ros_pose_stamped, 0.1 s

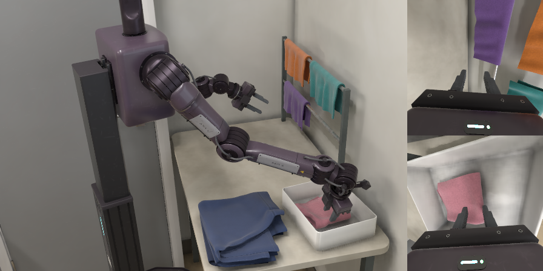R 531 -426 56, 6 35 -93, -14 -92 -36, 34. L 594 121 227, 77 -27 -57, 54 -19 82, 42. Base. Camera -343 -1450 1081, 34 81 -47, 91 -42 -7
right_pose: {position: {x: 0.5310, y: -0.4257, z: 0.0558}, orientation: {x: -0.981, y: 0.072, z: -0.016, w: 0.181}}
right_gripper: {position: 0.0342}
left_pose: {position: {x: 0.5940, y: 0.1212, z: 0.2275}, orientation: {x: 0.723, y: 0.513, z: 0.265, w: 0.378}}
left_gripper: {position: 0.0416}
base: {forward: 0.0000, left: 0.0000, turn_left: 0.000}

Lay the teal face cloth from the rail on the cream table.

right_pose: {position: {x: 0.5271, y: -0.4407, z: 0.0663}, orientation: {x: -0.986, y: 0.073, z: -0.013, w: 0.148}}
left_pose: {position: {x: 0.5941, y: 0.1212, z: 0.2274}, orientation: {x: 0.723, y: 0.514, z: 0.265, w: 0.379}}
base: {forward: -0.0002, left: 0.0001, turn_left: 0.000}
